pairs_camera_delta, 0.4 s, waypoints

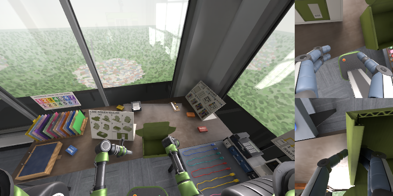R 216 436 906, -3 53 85, -100 6 -7, 4, tips 0 4 143, 12 25 145, -12 25 146. L -168 419 778, 16 48 87, 96 13 -24, 67, tips 0 42 145, 12 -41 147, -12 -41 147. Base. Camera 973, 0 -73 -69

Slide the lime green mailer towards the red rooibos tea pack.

R: position x=+60 y=-46 z=+49 rotation rx=+0.2 ry=-2.6 rz=-2.6 grip=-4 thumb thumb_x=+0 thumb_y=+13 thumb_z=-8 index index_x=+0 index_y=-12 index_z=-4 middle middle_x=+0 middle_y=-16 middle_z=-5 | L: position x=-3 y=+0 z=-1 rotation rx=-0.2 ry=-1.1 rz=-0.6 grip=+1 thumb thumb_x=+0 thumb_y=+0 thumb_z=+1 index index_x=+0 index_y=+0 index_z=+1 middle middle_x=+0 middle_y=+0 middle_z=+0 | base forward=+0 left=+0 turn_left=+0.0
